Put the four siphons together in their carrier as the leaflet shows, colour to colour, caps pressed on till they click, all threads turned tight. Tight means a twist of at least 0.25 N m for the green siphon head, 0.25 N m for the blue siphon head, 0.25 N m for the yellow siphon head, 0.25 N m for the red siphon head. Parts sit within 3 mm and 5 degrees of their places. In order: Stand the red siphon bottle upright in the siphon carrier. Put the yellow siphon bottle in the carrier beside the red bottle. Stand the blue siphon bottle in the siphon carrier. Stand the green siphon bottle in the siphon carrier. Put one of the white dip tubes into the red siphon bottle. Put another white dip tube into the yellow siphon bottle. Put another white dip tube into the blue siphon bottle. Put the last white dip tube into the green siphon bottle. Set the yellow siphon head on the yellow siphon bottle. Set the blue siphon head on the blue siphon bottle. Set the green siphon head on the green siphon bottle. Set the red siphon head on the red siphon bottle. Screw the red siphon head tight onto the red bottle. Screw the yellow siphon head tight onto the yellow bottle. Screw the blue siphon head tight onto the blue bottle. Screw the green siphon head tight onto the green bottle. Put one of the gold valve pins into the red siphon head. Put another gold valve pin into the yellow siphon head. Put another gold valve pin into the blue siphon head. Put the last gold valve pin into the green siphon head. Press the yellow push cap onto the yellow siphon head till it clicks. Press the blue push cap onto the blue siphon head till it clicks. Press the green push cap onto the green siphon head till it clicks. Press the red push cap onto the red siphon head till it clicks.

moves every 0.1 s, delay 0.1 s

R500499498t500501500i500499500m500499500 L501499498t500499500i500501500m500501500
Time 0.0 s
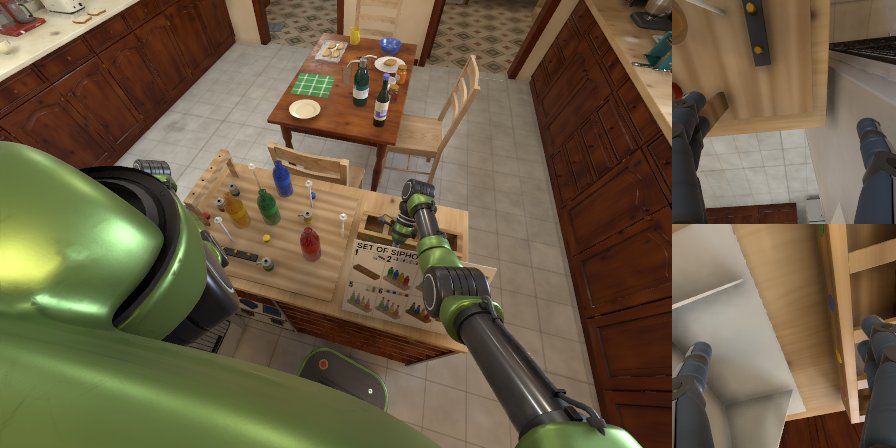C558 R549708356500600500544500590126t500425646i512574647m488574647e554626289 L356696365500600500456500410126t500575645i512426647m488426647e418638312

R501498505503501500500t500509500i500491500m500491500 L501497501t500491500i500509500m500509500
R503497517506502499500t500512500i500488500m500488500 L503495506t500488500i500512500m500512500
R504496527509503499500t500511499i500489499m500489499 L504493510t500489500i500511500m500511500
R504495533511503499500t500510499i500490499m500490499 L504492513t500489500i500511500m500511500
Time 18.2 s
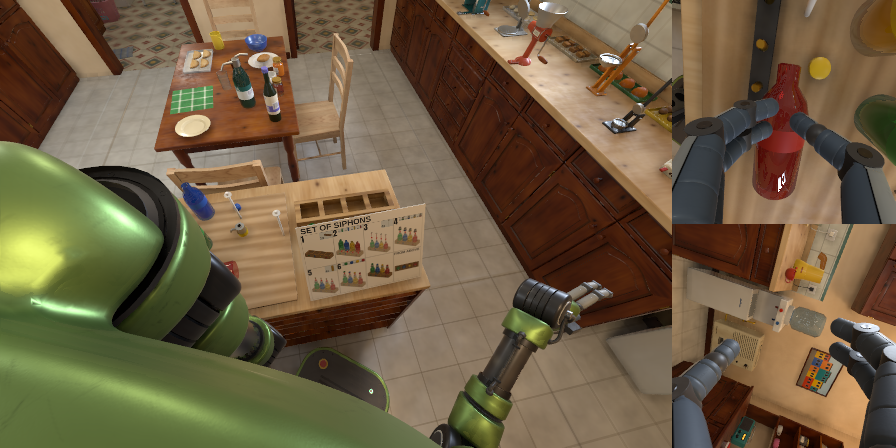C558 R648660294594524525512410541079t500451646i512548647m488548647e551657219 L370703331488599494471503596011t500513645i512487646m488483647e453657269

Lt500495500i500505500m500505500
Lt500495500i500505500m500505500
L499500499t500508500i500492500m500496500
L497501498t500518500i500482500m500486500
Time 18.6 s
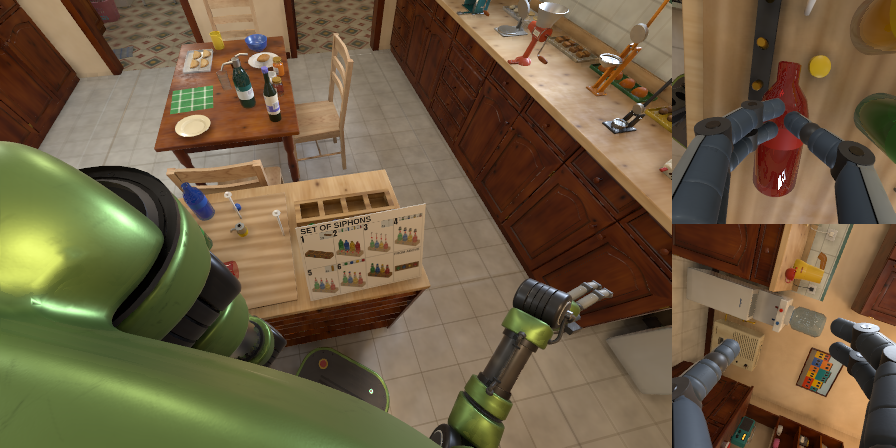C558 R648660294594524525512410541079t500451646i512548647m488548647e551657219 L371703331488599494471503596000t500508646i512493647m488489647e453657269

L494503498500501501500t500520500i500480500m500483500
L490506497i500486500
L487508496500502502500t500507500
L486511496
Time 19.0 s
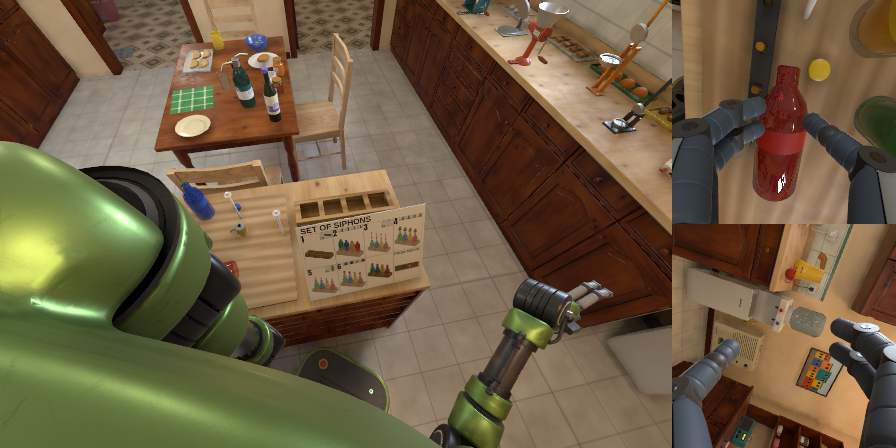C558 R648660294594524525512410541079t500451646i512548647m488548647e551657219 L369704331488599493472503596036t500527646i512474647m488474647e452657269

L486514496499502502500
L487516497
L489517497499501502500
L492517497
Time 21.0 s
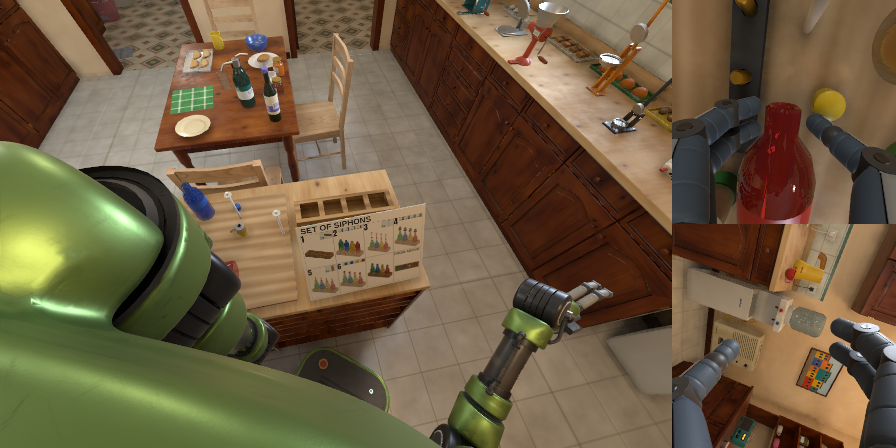C558 R648660294594524525512410541079t500451646i512548647m488548647e551657219 L362723329485599492474503596036t500527646i512474647m488474647e448657272

Lt500494500i500505500m500505500
Lt500494500i500505500m500505500
Lt500494500i500501500m500500499
Lt500495498i500504499m500504499
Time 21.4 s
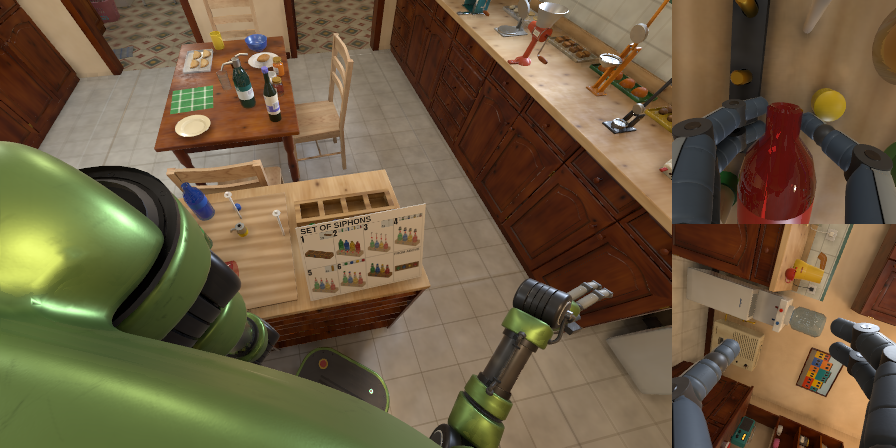C558 R648660294594524525512410541079t500451646i512548647m488548647e551657219 L362723329485599493474503596026t500521646i512478647m488478647e448657272

Lt500488495i500509497m500510497
Lt500482492i500516495m500516495
Li500516494
L501496499t500483493i500517494m500516495
L504487500501500499500
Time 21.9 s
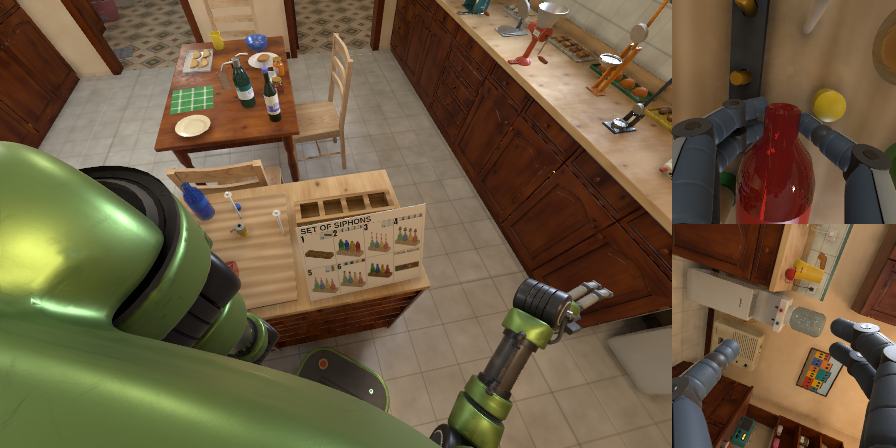C558 R648660294594524525512410541079t500451646i512548647m488548647e551657219 L362723329485599492474503596022t500518645i512479647m488479646e449657272

L507476500
L511467501501501498500
L515462502501500497500
L518461503501500497500
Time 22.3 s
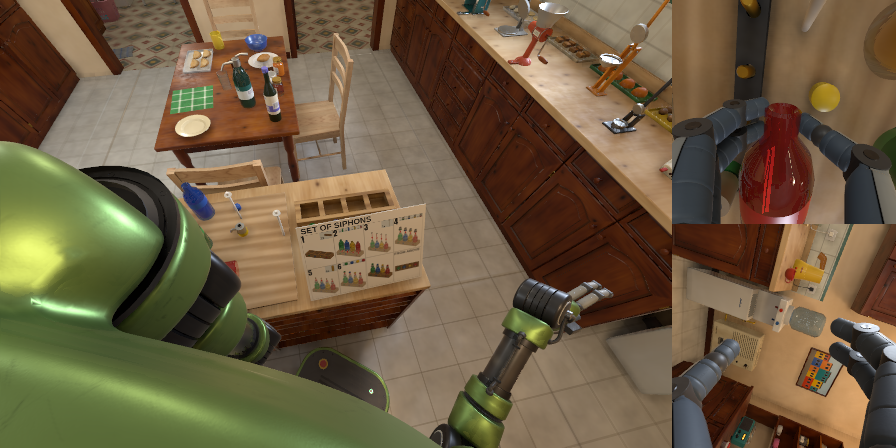C558 R648660293594524525512410541079t500451646i512548647m488548647e551657219 L364718330485599493474503597022t500518645i512479646m488479647e450657271

L520461504501500497500
L523463505501500497500
L525464505501500496500i500513496
L528467505
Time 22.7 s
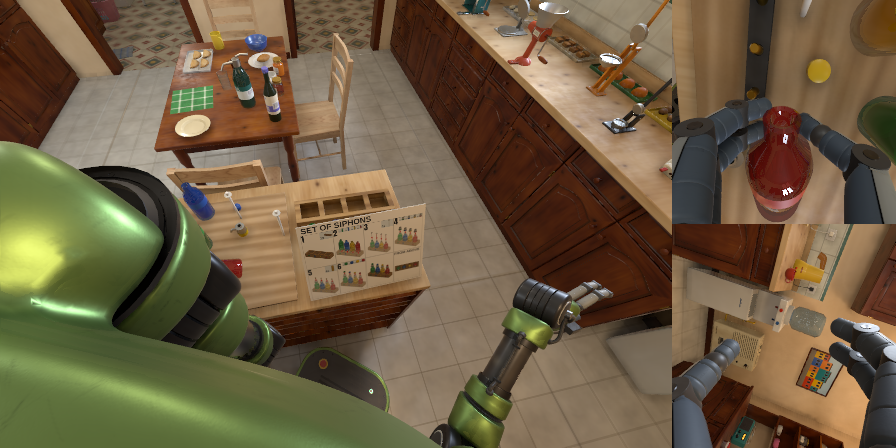C558 R648660294594524525512410541079t500451646i512548647m488548647e551657219 L370705331488599494475502597018t500517644i512483645m488480646e452657269

L529469506500500497500i500509497m500516494
L531472507500500497500
L533475508501500496500t500486494m500519493
L535477508
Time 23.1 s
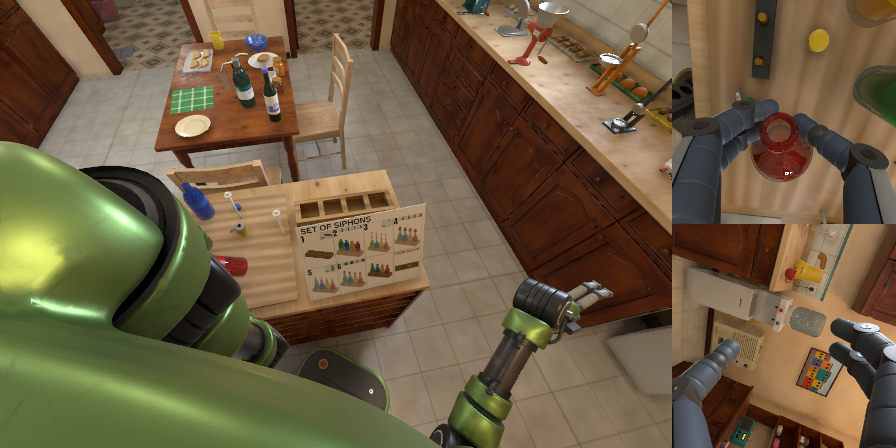C558 R648660294594524525512410541079t500451646i512548647m488548647e551657219 L379695334491599495475503597014t500514643i512488644m488479646e455657267

L536479508501500497500t500487495i500502500m500521493
L537482508501500497500
L538485508501500497500t500489496i500504499m500521492
L539487508501500496500
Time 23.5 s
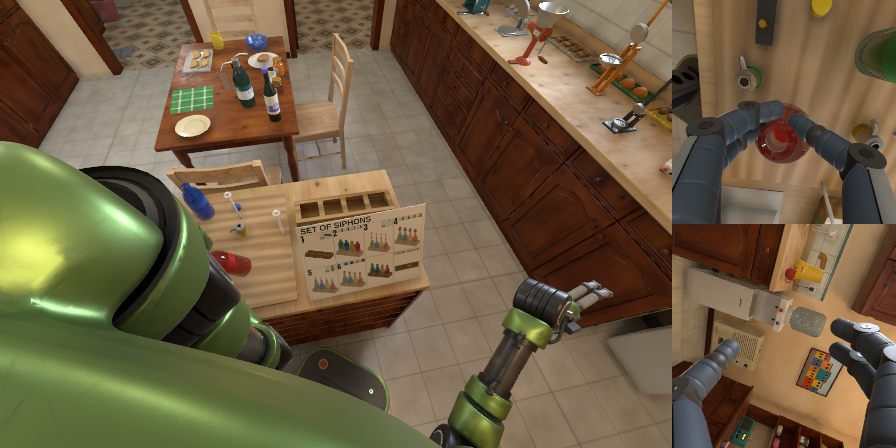C558 R648660293594524525512410541079t500451646i512548647m488548647e551657219 L391689337495600495475503597010t500512643i512491643m488478647e457657264

L540490509501500496500t500487494i500505498m500516494
L540496509501500496500t500492497i500505499m500504500
L538499509501500497500t500511506i500492504m500490506
L528501506t500507506i500497504m500495505
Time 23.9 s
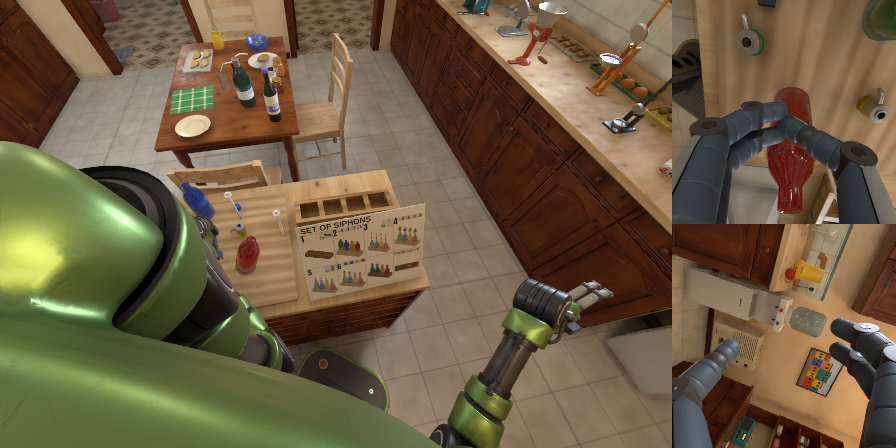C558 R648660294594524525512410541079t500451646i512548647m488548647e551657219 L404686340498600496475503597000t500502639i512495642m488495642e459657261

Lt500504505i500499503m500498503
L506500500m500503501
Lt500496500i500504500m500505500
Li500504500m500505500
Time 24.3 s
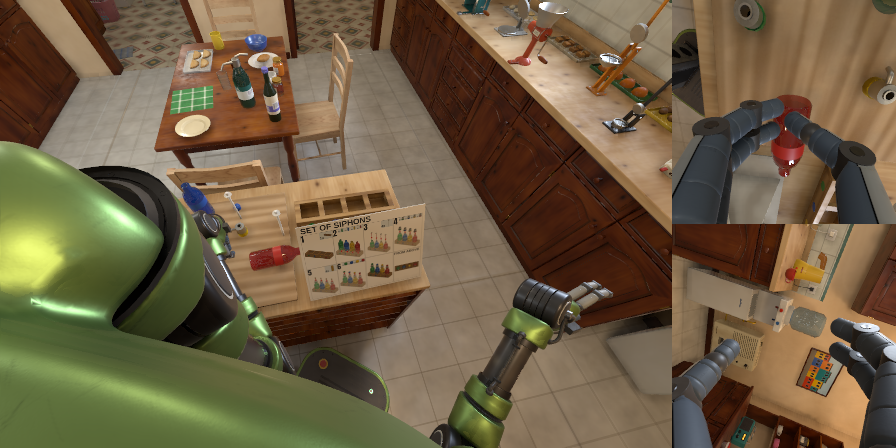C558 R648660294594524525512410541079t500451646i512548647m488548647e551657219 L411686342500600497475503597001t500509646i512492647m488490647e460657258

Lt500496498i500503499m500503499
Lt500490495i500508496m500507496
Lt500483491i500512494m500512494
Li500512494
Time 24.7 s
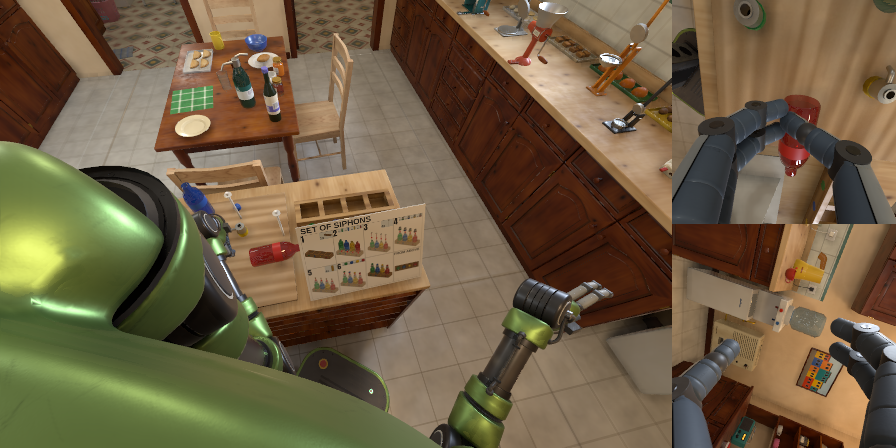C558 R648660294594524525512410541079t500451646i512548647m488548647e551657219 L411686342500600497475503597000t500504644i512495646m488495646e460656258

Lt500492497i500506498m500506498
Lt500499500i500501500m500501500
Lt500502501i500499501m500499501
Lt500501500
